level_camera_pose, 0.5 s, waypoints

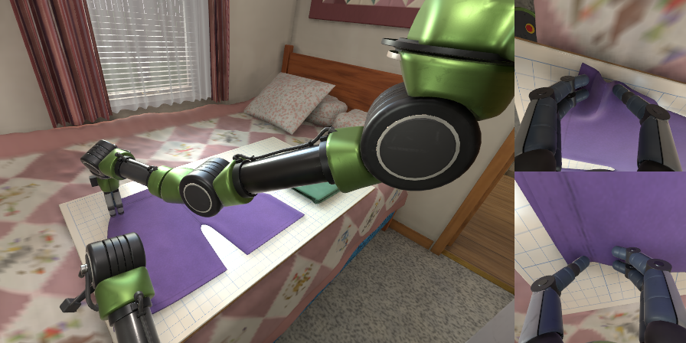R -420 581 637, 0 100 -1, 55 -1 -84, 32, tips 0 -24 144, 12 25 146, -12 25 146. L -253 581 310, 1 100 -1, -79 1 61, 34, tips 0 27 146, 12 -24 146, -12 -24 146. Base. Camera 614, 5 53 85, 100 -9 0
R395645409500600499555499416032t500500500i500500500m500500500 L437645327501600499421501561034t500500500i500500500m500500500 B500500500

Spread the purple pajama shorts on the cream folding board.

R396646408500600499554499416000t500526489i500478493m500478493 L436646328501600499421501561000t500471488i500521493m500521493
